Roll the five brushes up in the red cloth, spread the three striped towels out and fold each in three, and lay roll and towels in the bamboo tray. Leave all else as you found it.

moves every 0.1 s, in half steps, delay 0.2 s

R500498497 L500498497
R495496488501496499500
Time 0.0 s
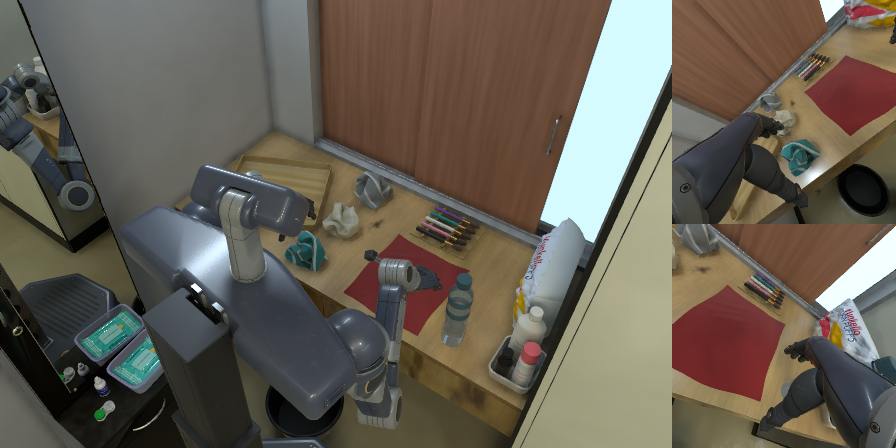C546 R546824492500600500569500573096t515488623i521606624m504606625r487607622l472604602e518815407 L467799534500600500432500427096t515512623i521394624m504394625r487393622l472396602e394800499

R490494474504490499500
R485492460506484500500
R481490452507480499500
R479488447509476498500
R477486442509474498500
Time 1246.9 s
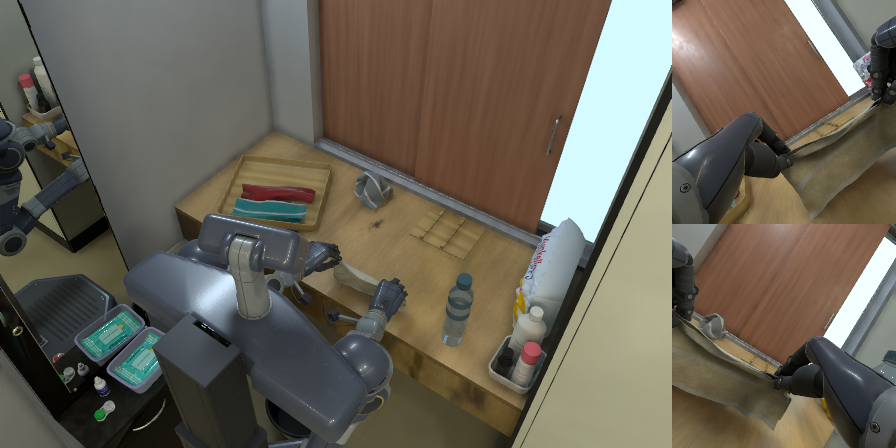C546 R531834504529567568536426557000t515541626i522552626m504553626r488545620l473549610e482838383 L494834532558567546453574451000t513460625i516446626m504447626r487452622l473451610e408838436

R509494513497500500500 L509494516499500501500
R521488535 L522488537
R532488550496502501500 L532486550497502503500
R534488553496504501500 L535488557
R534486555497502503500 L538486560497502503500
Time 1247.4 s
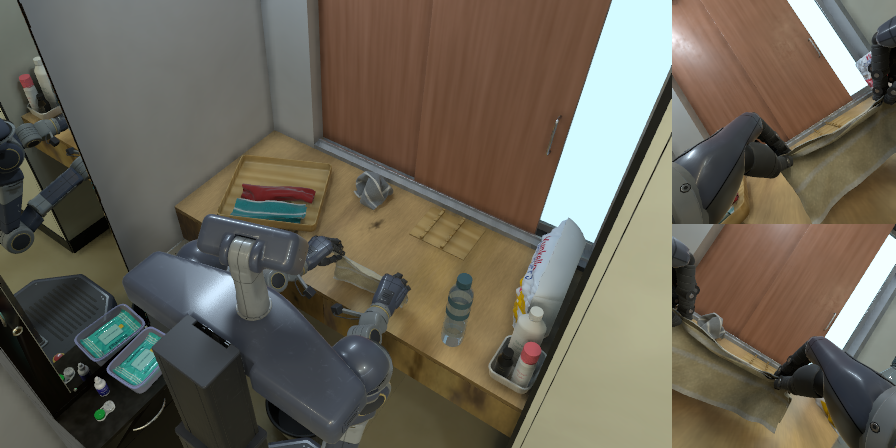C546 R535832511529569567537428558000t515541626i522552626m504553626r488545620l473549610e500843389 L498832539557569544452572450000t513460625i516446626m504447626r487452622l473451610e414841445

R535484560497502503500e604488565 L538484560498502504500
R537484561496502501500e590478570 L538482563498502504500
R538484563496502501500e579472569 L541484566497502503500
R541484563496502501500e570468569 L540484569497500503500
R539484564496502501500e559464568 L540484569497500503500
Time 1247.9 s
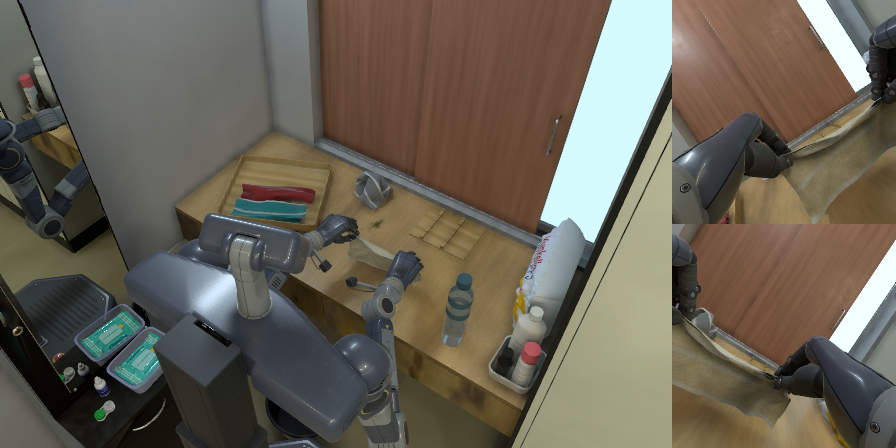C546 R546829528530572563539431560000t515541626i522552626m504553626r488545620l473549610e528839406 L509829557556572541449569449000t513460625i516446626m504447626r487452622l473451610e425842467

R538482563497502503500e548462565 L541484566497502503500
R535482560497502503500e539460561 L538482563
R535484557497502500500e533458557 L535484560499500501500
R533486554497502500500 L535486557497500503500
R532488550499502501500 L533486554
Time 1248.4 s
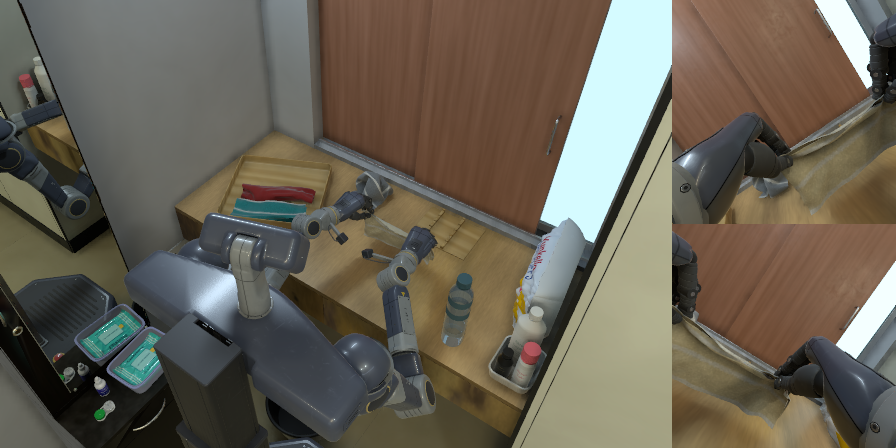C546 R557825546530575560542434562000t515541626i522552626m504553626r488545620l473549610e541828424 L520825576555575538446566448000t513460625i516446626m504447626r487452622l473451610e435836487

R530488545499502501500 L532486550500502503500
R526488541497502500500 L529488544500502503500
R524488538 L525488539499500501500
R514492525500500500500 L514492525
hold
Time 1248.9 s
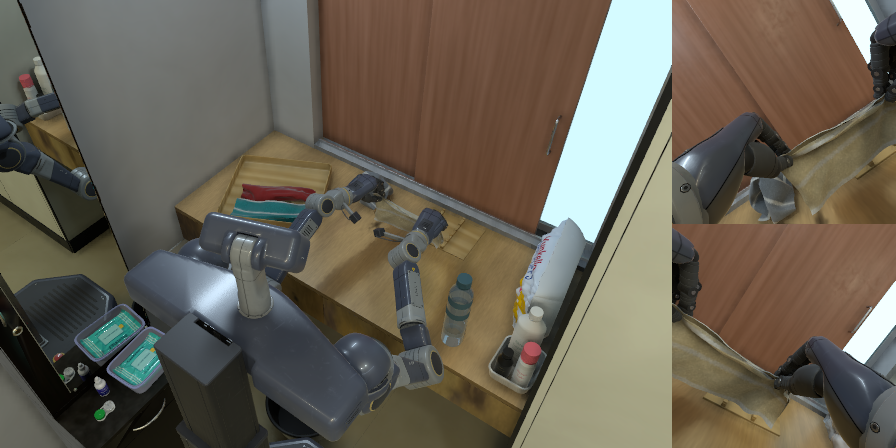C546 R565822560530576557543436563000t515541626i522552626m504553626r488545620l473549610e544818436 L529822590553577536444564447000t513460625i516446626m504447626r487452622l473451610e442826501

hold
L499496496
hold
hold
hold
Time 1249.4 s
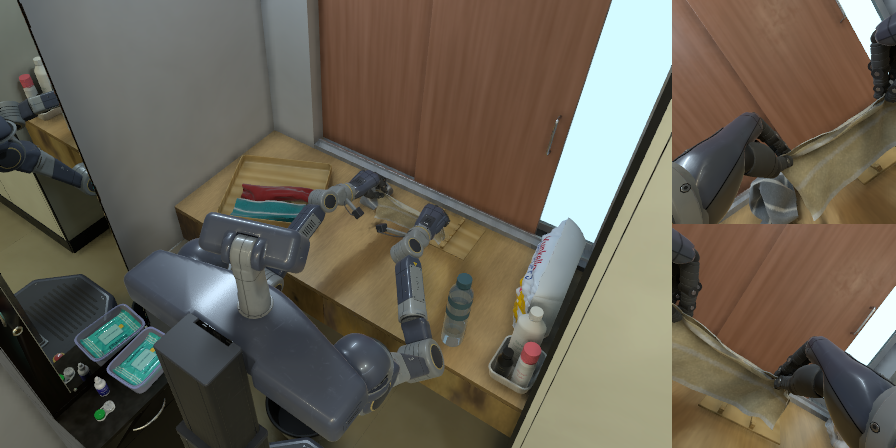C546 R566822561530576557544436563000t515541626i522552626m504553626r488545620l473549610e544817437 L530822591553577536444564447000t513460625i516446626m504447626r487452622l473451610e443825502

R500500497
hold
hold
hold
hold
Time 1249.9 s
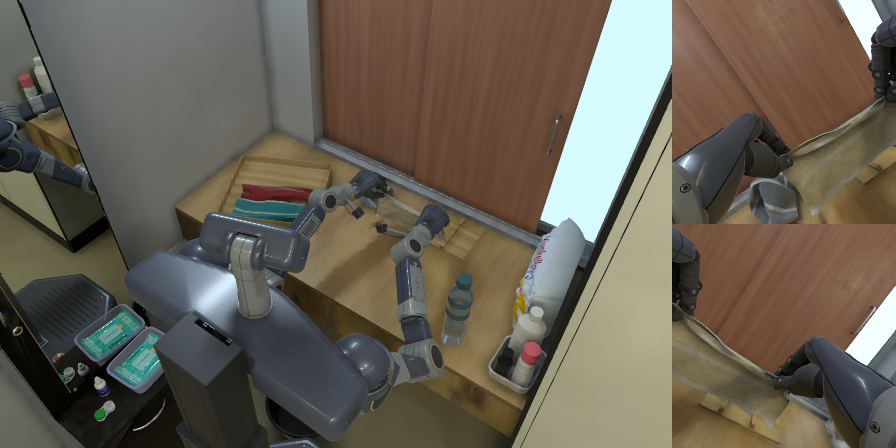C546 R566822561530576557544436563000t515541626i522552626m504553626r488545620l473549610e544817437 L530822591553577536444564447000t513460625i516446626m504447626r487452622l473451610e443825502

hold
B499502508
B497505523
B495508541
B494510553
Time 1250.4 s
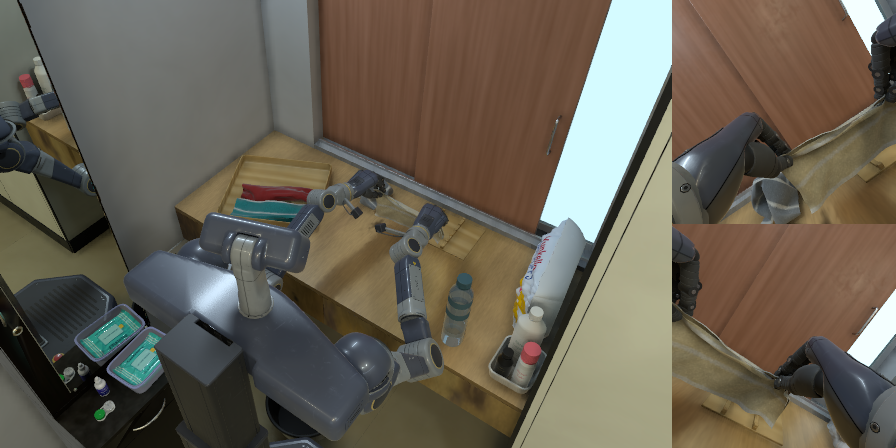C546 R563822563528576558543436564000t515541626i522552626m504553626r488545620l473549610e543817438 L527822592552577537445564446000t513460625i516446626m504447626r487452622l473451610e442825502

B493511558
R497498497 B493511555
B495509545
B497505530
B499502514
